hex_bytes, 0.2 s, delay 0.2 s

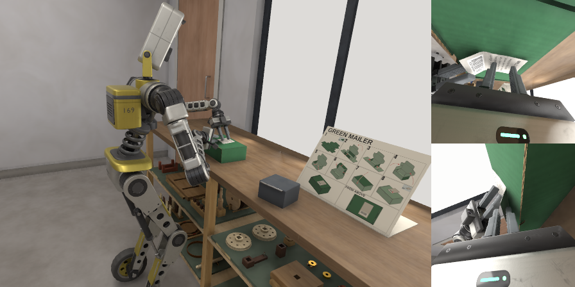R 27 428 1457, 51 24 83, -20 97 -15, 14. L 82 434 1501, 34 81 -47, 87 -8 49, 29. Base. Camera 1330, 2 30 95, 100 -6 0

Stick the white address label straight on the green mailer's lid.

7B981077B800800800DF0800800800800800800BDD800800800
